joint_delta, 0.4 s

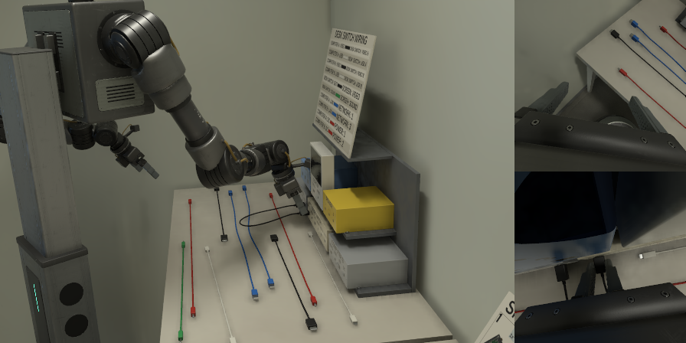R joints 26 2 -35 66 22 -74 44, 606 -180 849, 35 -22 -91, -53 -85 0, 19. L joints -29 40 -21 130 10 -57 36, 333 320 929, 62 0 -79, 0 -100 0, 110. Torso joints 927. Base. Camera -509 -1403 1486, 58 76 -29, 78 -62 -5

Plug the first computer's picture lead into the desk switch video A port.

R502501496496503508502512 L501500500499499499500500 B500500500
